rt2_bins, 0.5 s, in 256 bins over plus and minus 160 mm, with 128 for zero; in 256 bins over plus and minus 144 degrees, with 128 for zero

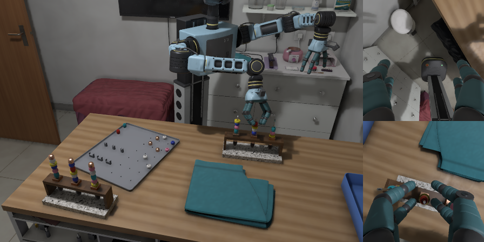R 600 -252 1021, 42 -28 -87, -55 -84 0, 26, tips 19 -21 131, 19 21 131, -19 21 131, -19 -21 131. L 562 185 1139, 0 0 -100, 0 -100 0, 112, tips 19 66 131, 19 -66 131, -19 -66 131, -19 66 131. Base. Camera 1225 -1138 1657, -67 53 -52, 62 78 0

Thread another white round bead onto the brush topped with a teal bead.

0 52 119 132 128 129 121 195 128 128 128 128 128 128 128 128 128 128 128 128 128 128 128 128 128 128 0 128 128 128 128 128 128 128 128 128 128 128 128 128 128 128
